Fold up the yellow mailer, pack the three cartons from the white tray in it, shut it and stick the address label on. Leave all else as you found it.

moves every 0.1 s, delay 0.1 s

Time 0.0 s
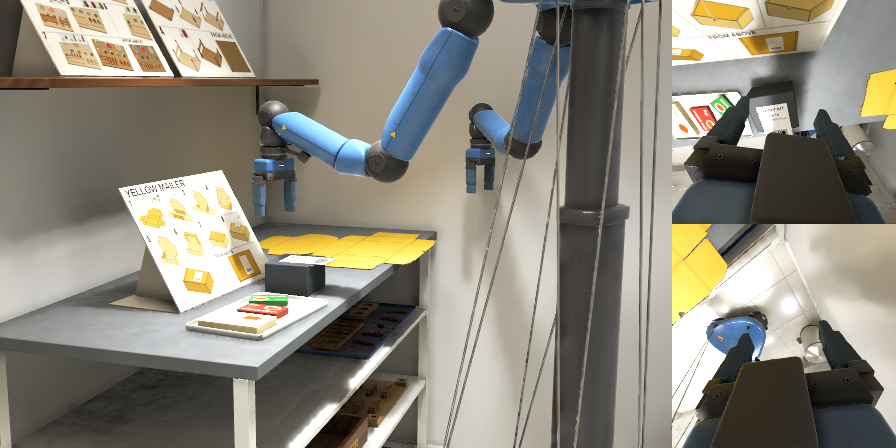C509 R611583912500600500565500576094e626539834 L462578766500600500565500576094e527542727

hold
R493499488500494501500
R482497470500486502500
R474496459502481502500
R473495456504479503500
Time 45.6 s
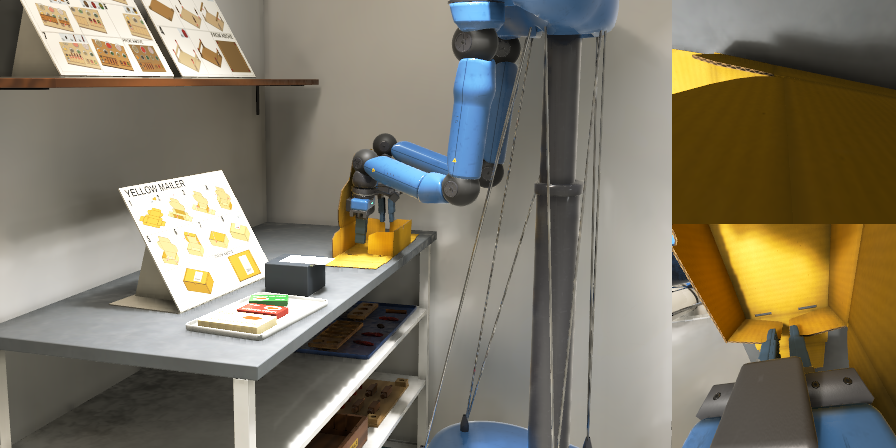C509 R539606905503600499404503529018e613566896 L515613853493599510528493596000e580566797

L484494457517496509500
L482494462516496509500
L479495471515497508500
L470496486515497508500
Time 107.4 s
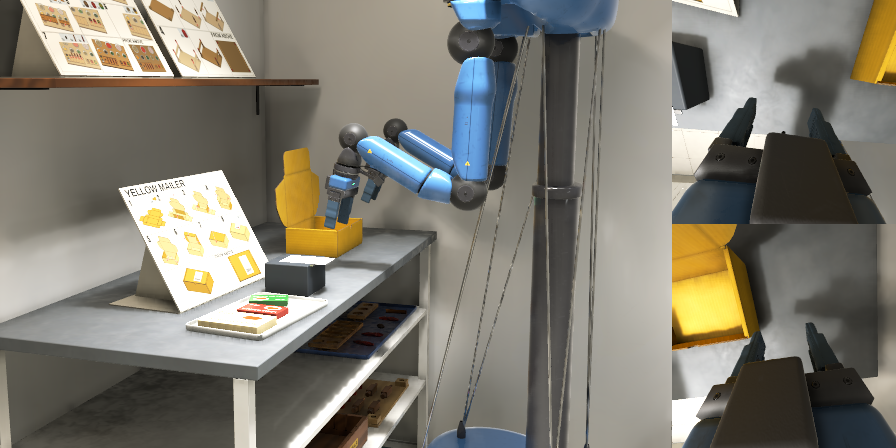C509 R523590915465593512533500595060e614566884 L498591802481598508540500592075e581566781

B500546500
R499500499 B500550500
B500553500
B500555500
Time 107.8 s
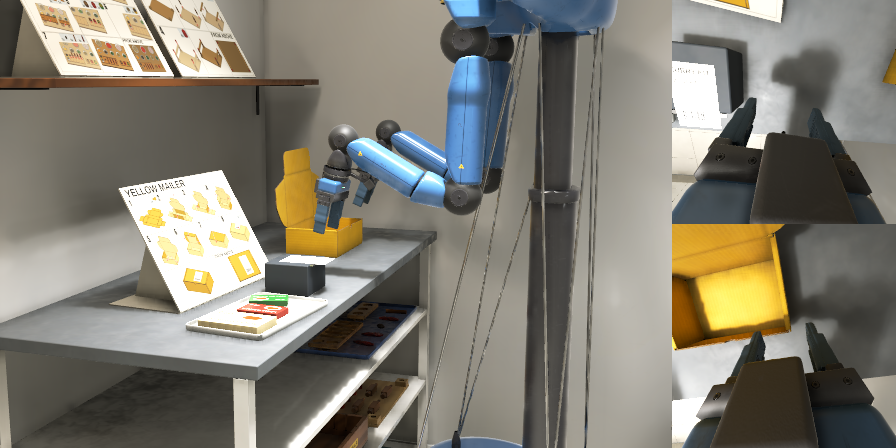C509 R516590896465593512533500595060e607566865 L491591782481598508540500592075e574566762

B500557499
B500559499
B500560500
B500560500
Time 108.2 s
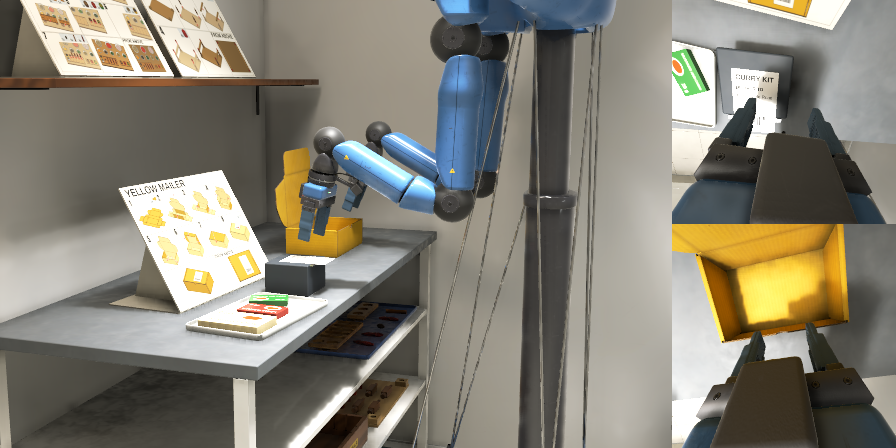C509 R508590871465593512533500594060e599566841 L483591758481598508540500592075e566566738

B500559500
B500558500
B500557500
B500554500
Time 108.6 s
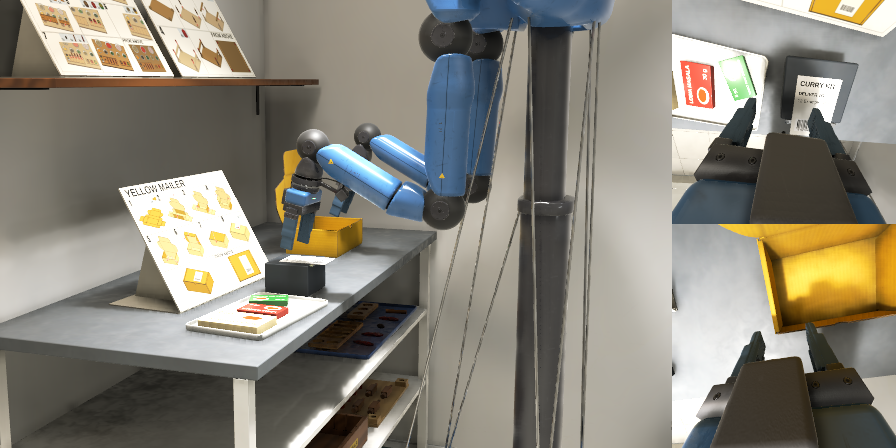C509 R499590846465593512533500594060e590566816 L474591733481598508540500592075e557566713

B500551500
B500548500
B500544500
B500540500
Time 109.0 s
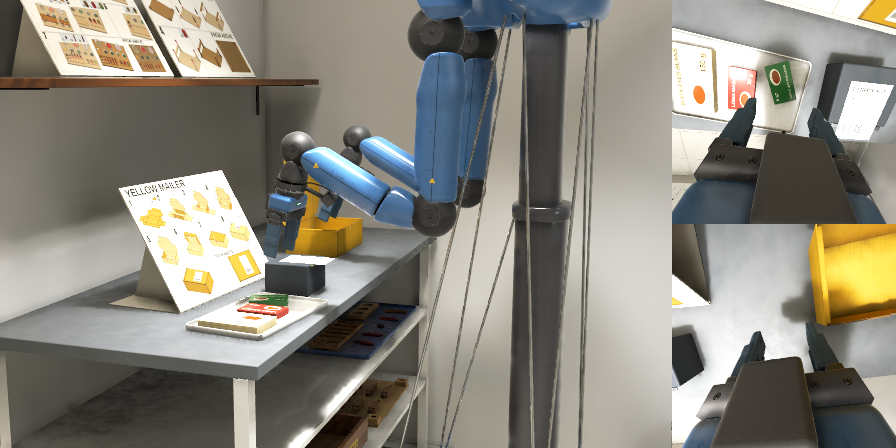C509 R492590825465593512533500594060e582566794 L467591711481598508540500592075e550566691

B500535500
B500529500
B500524500
B500518500
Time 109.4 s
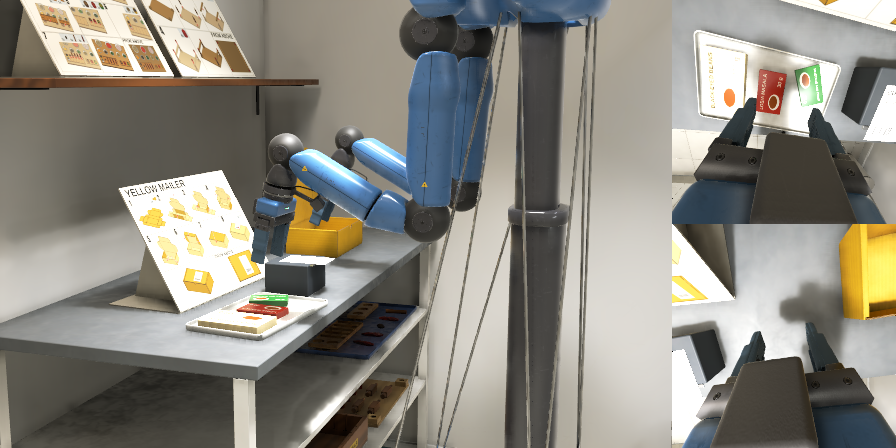C509 R487590811465593513533500594060e577566779 L462592697481598509540500592075e544566676

B500512500
B500506500
hold
hold
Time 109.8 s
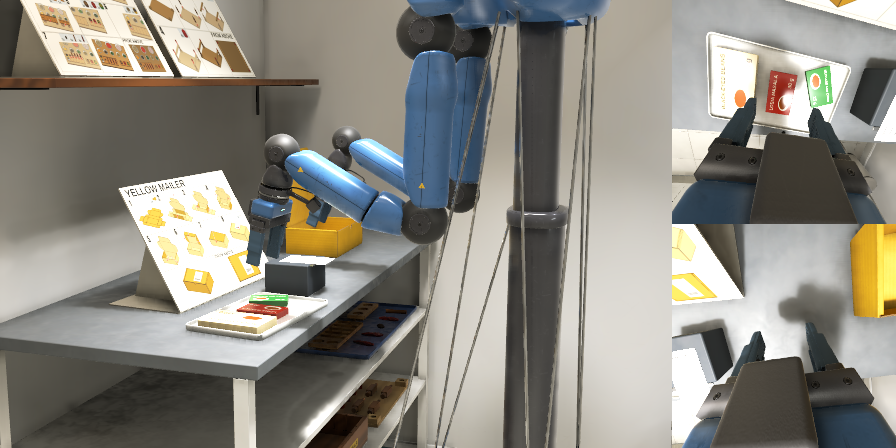C509 R485590806465593512533500594060e575566773 L460592693481598508540500592075e542566670

hold
hold
hold
L500503499
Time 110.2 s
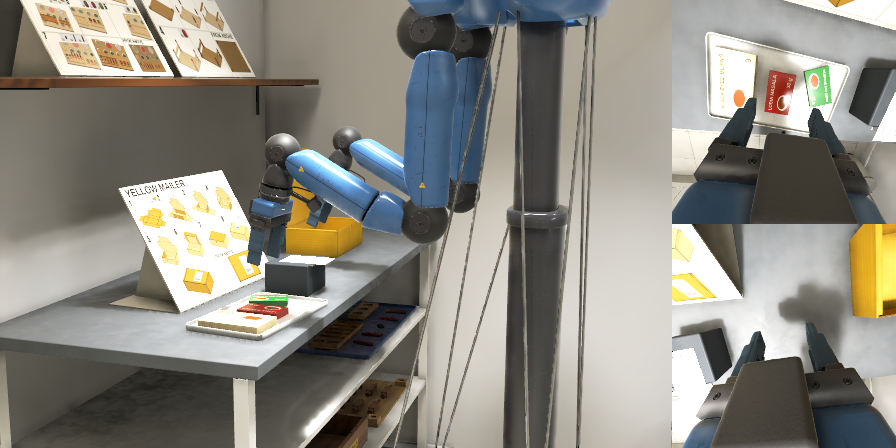C509 R486590807465593512533500594060e575566773 L460591694481598508540500592075e542566670

L499516499
L498530499
L498535499
L498533499
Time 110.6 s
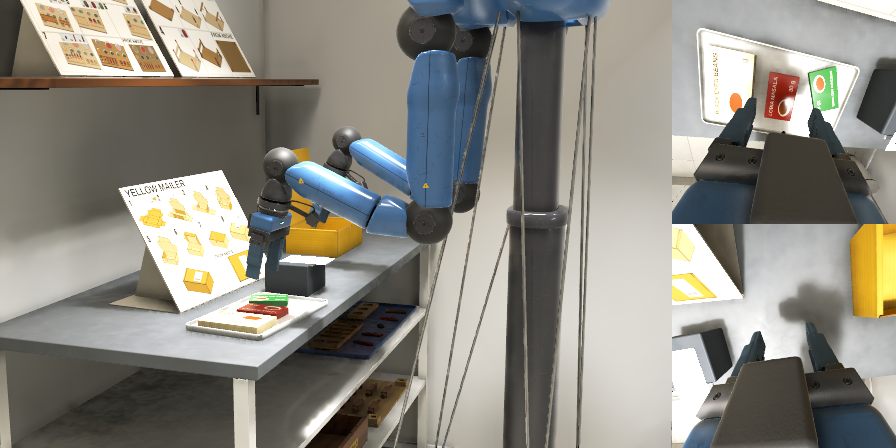C509 R486590807465593512533500594060e575566773 L460601693481598508540500592075e544566670

L498527498
L499521498
L500512499
hold
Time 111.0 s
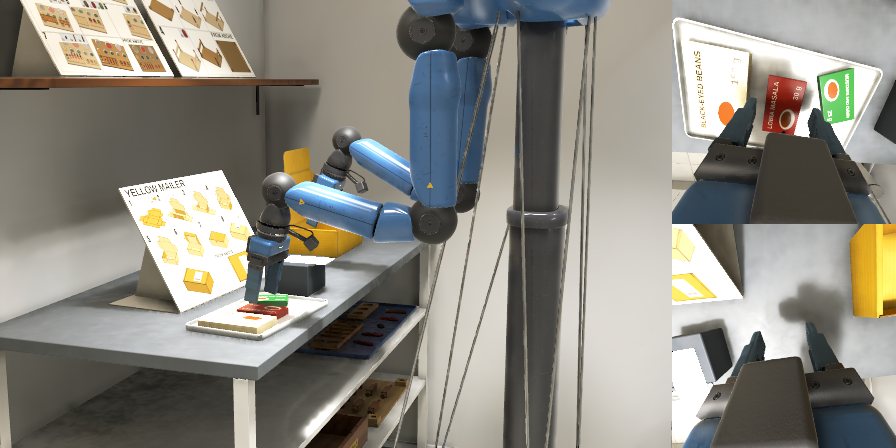C509 R485590807465593512533500594060e575566773 L459612692481598508540500592075e547566669

hold
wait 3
L500499501
hold
hold
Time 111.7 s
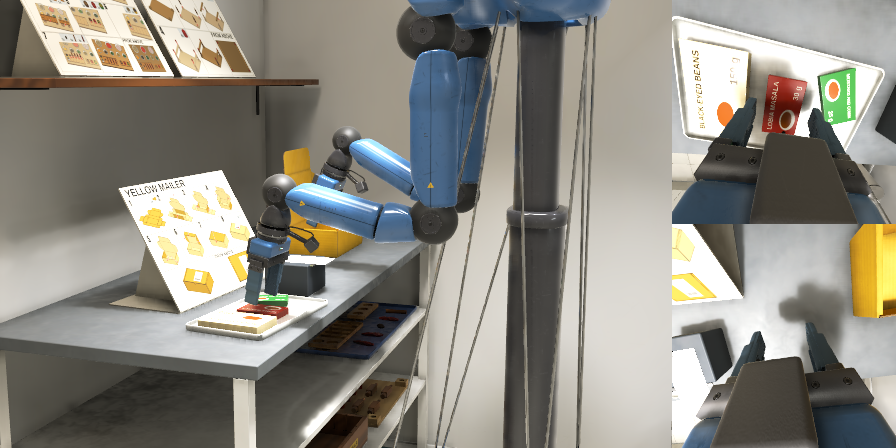C509 R485590807465593512533500594060e575566773 L459612693481598508540500592075e547566669

hold
L500508500
L500516500
L501517500
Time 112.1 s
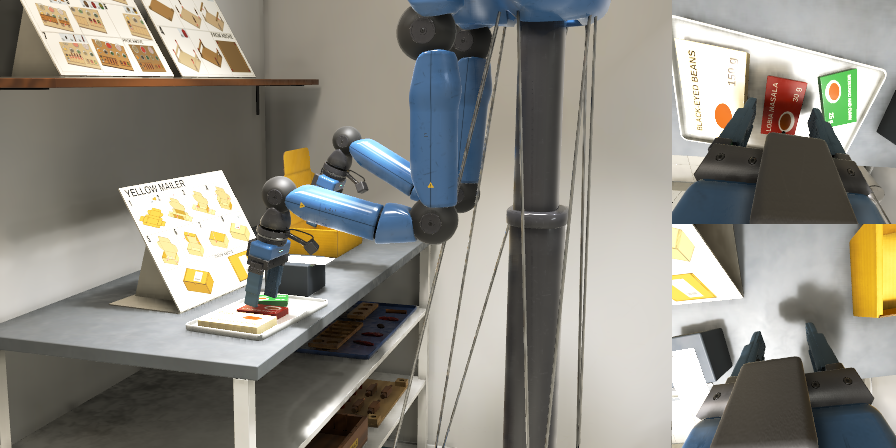C509 R486590807465593512533500594060e575566773 L459614693481598508540500592075e547566669

L500514500
L500508500
hold
hold
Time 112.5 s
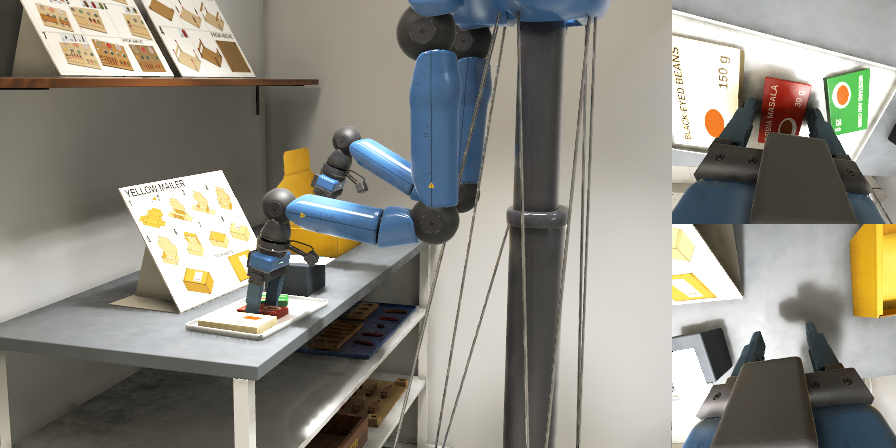C509 R485590807465593512533500594060e575566773 L459619693481598508540500592075e548566669

L500500500500500500476
hold
hold
hold
hold
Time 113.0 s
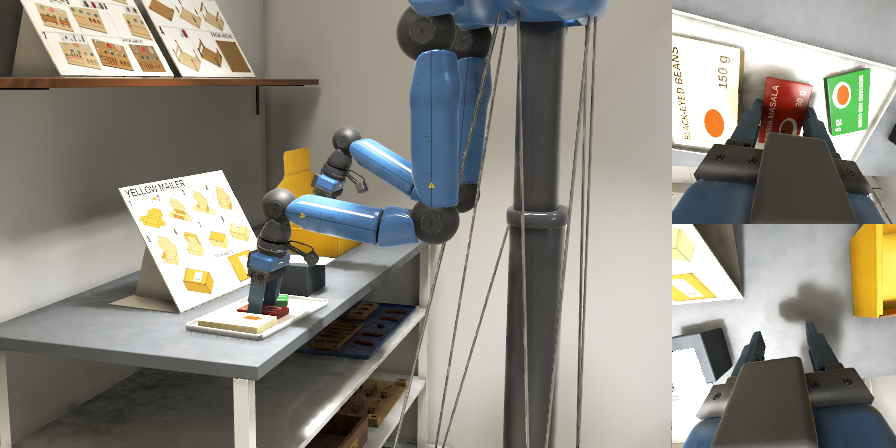C509 R485590807465593512533500594060e575566773 L459619693481598508540500592057e548566669

hold
hold
L500499500500500500494
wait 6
L500486499
L499474496
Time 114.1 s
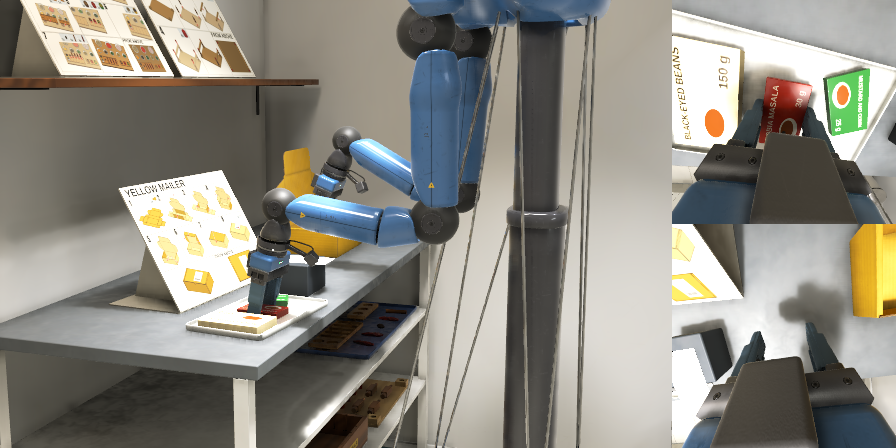C509 R485590807465593512533500594060e575566773 L459619693481598508540500592056e548566669

L494480487
L489491476
L485497468500500500500
L483500465
